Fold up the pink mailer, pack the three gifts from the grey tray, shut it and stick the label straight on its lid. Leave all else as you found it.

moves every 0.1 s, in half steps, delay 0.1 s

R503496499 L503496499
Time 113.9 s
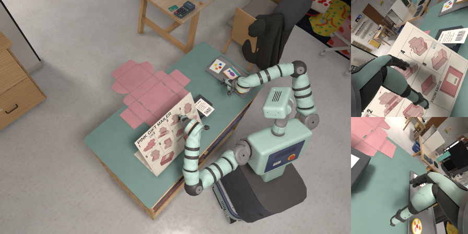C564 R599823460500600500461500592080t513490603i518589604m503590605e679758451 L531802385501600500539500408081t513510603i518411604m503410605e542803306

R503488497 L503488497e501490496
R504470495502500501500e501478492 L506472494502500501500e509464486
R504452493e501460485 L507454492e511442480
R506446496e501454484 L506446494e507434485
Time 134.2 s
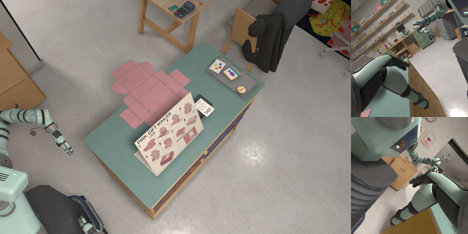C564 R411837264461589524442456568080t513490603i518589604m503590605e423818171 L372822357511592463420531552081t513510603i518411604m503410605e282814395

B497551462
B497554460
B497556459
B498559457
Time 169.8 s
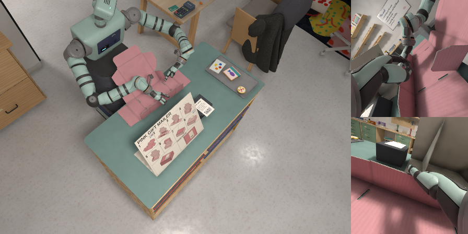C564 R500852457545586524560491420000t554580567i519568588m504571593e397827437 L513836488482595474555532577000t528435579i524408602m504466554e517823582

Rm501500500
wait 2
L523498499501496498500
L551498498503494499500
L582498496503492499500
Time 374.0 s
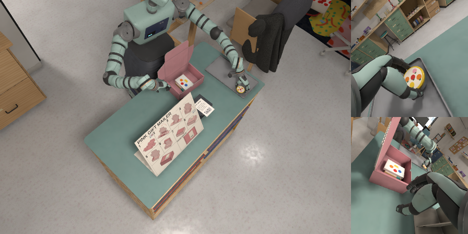C564 R499823455503599512594493535043t513512605i517567605m503568605e420814469 L633854481493599488416500554048t513491605i518429605m503432605e589812570

hold
L497492503
L497480503
L499466504
L499450504
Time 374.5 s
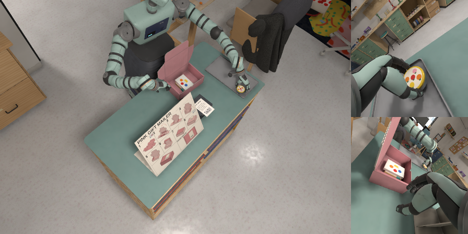C564 R499823455503599512594493535043t513512605i517567605m503568605e420814469 L633852481493599488416500554048t513491605i518429605m503432605e589812570

L496438505
L498444506
L499458504
L497476503
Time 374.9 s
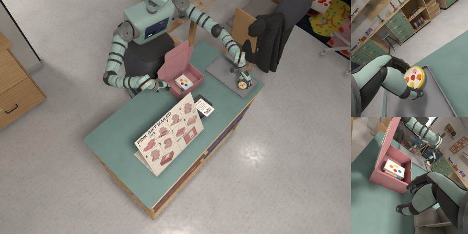C564 R499823455503599512594493535043t513512605i517567605m503568605e420814469 L633841482493599488416500554048t513491605i518429605m503432605e590807570

hold
hold
hold
L484480511500512500500
L466462520500524500500
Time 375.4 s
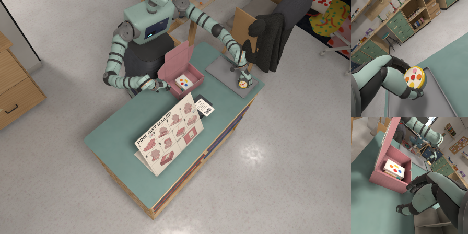C564 R499823455503599512594493535043t513512605i517567605m503568605e420814469 L633839481492599488416500554048t513491605i518429605m503432605e590806570

L444446534500540500500e528494547
L424438544500554500500
L414448549502562501500
L412464549501566503500
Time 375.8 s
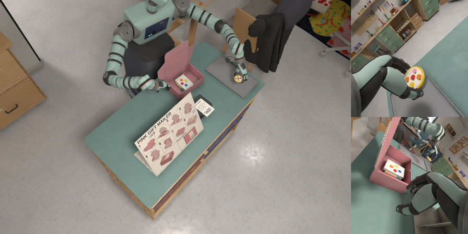C564 R499823455503599512594493535043t513512605i517567605m503568605e420814469 L621829487490599491435501576048t513491605i518429605m503432605e597805581

L410480548501568503500
L410492548501566503500
L410496550501566503500
L410494550502566501500
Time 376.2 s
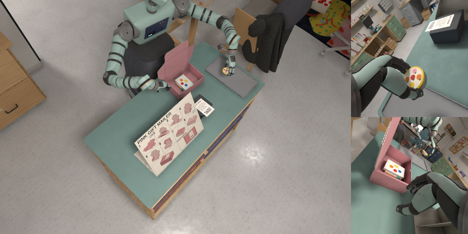C564 R499823455503599512594493535043t513512605i517567605m503568605e420814469 L601824498487599497479501598048t513491605i518429605m503432605e600808591

L408494547502568501500
L406496547503568503500
L401496539503566503500
L394496521501564503500
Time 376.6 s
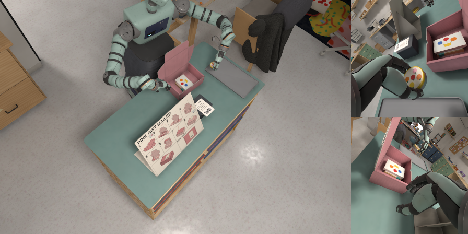C564 R499823455503599512594493535043t513512605i517567605m503568605e420814469 L581824508488599504528500596048t513491605i518429605m503432605e601810595

L390496489501554503500
L391496455501540503500e462508405
L396496434500528500500e451506395
L404500428500522500500e442502401
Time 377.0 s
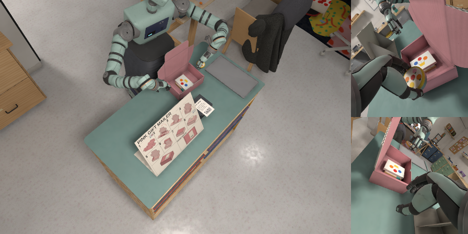C564 R499823455503599512594493535043t513512605i517567605m503568605e420814469 L558824506489599509563500577048t513491605i518429605m503432606e596811582

L415512434499516502500
L427532446497512501500
L453558472498508499500
L479574493
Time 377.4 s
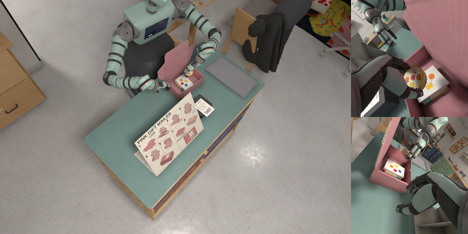C564 R499823455503599512594493535043t513512605i517567605m503568605e420814469 L539827491491599511573499568048t513491605i518429605m503432606e584812564

L494570504
L497556508
L496540507
L496526505
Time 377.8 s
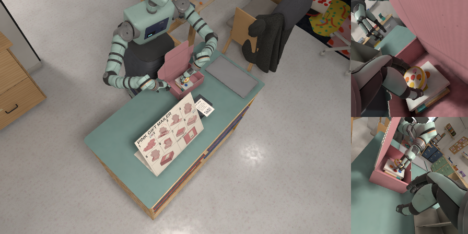C564 R499823455503599512594493535043t513512605i517567605m503568605e420814469 L536843490491599511574500567048t513491605i518429605m503432606e581822565

L499512504
hold
hold
hold
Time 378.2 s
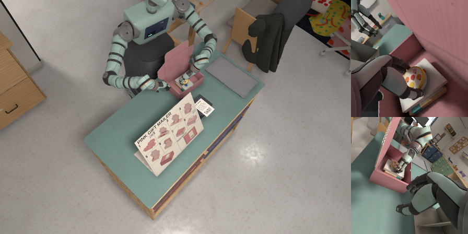C564 R499823455503599512594493535043t513512605i517567605m503568605e420814469 L536847490491599511574500567048t513491605i518429605m503432605e581825566

hold
L503496503i498510499m501509498
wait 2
L501498503
hold
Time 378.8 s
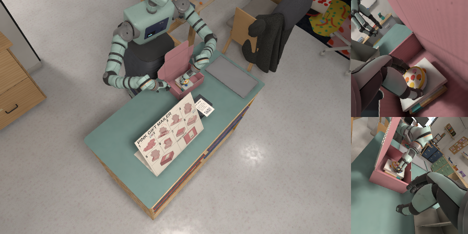C564 R499823455503599512594493535043t513512605i517567605m503568605e420814469 L536847490491599511574500567048t513491605i517429605m503432605e581825566

hold
Lt500491499i500505500m501504499
Lt500499500i500500501m500501500
Lt500501500i500499500m500499500
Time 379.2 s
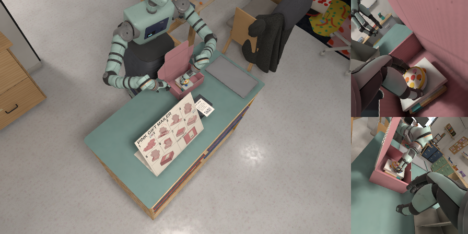C564 R499823455503599512594493535043t513512605i517567605m503568605e420814469 L536847490491599511574500567049t513492604i517429605m503432605e581825566

Lt500501500i500499500m500498500
Lt500501500i500498499m500497500
Lt500502500i500497500m500497500
Lt500508500i500492500m500489500
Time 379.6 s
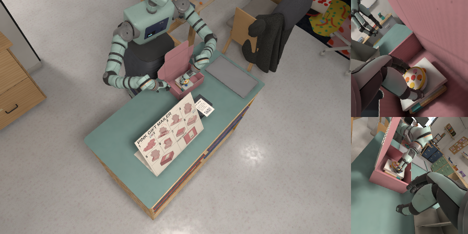C564 R499823455503599512594493535043t513512605i517567605m503568605e420814469 L536847490491599511574500567053t513494604i517427605m503430605e581825566

Lt500512500i500488500m500482499
Lt500515499i500488499m500476499
Li501492499m500480498
Lm500496500
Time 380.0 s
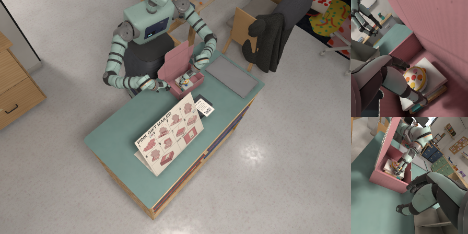C564 R499823455503599512594493535043t513512605i517567605m503568605e420814469 L536847490491599511574500567081t513508604i517413605m503408605e581825566

Lm500505501
L499486502
L502468501
L503444499
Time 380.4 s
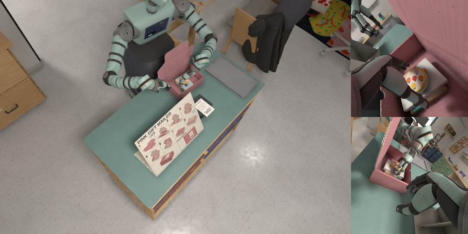C564 R499823455503599512594493535043t513512605i517567605m503568605e420814469 L536845490491599511574500567081t513511603i518411604m503409605e581824566

L505422497
L505418497e501454479
L504432499
L503456499
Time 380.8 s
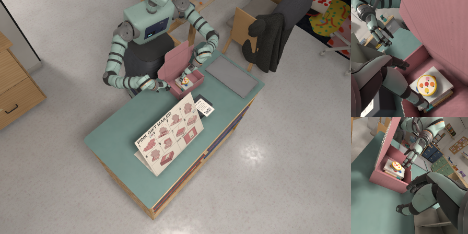C564 R499823455503599512594493535043t513512605i517567605m503568605e420814469 L537830489491599511574500567081t513511603i518411604m503410605e582815562

L502480501
hold
hold
L517496518500498500500
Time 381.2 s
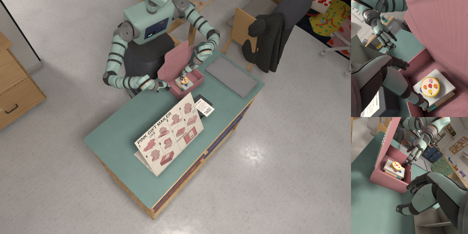C564 R499823455503599512594493535043t513512605i517567605m503568605e420814469 L538826489491599511574500567081t513511603i518411604m503410605e583811561

L535494533500494500500
L560492554499488502500
L580490571499484502500
L590490578500484500500
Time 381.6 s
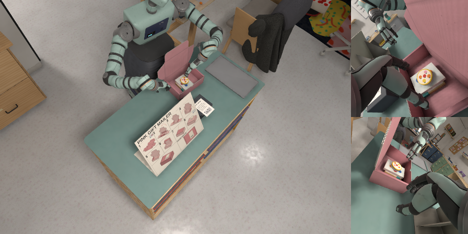C564 R499823455503599512593493535043t513512605i517567605m503568605e420814469 L547825497490599510570500572081t513511603i518411604m503410605e589812569

L594490578500482500500
L599488571500482500500e536502588
L604488560497484501500
L608488542495486503500
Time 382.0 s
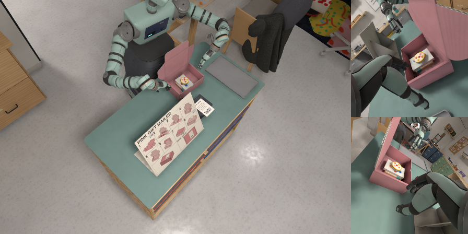C564 R499823455503599512594493535043t513512605i517567605m503568605e420814469 L568823513488599507559502580081t513511603i518411604m503410605e599812589

L610486530493488502500
L610486524491488501500
L605486520491488501500
L583488517494492500500
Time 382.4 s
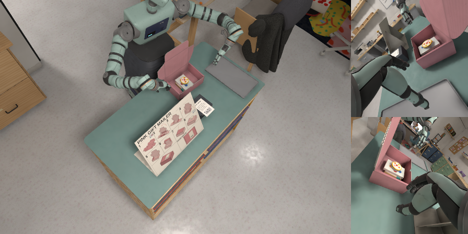C564 R499823455503599512594493535043t513512605i517567605m503568605e420814469 L593821519486599499551508586081t513511603i518411604m503410605e602811602

L555492512496494501500
L528494505
hold
hold
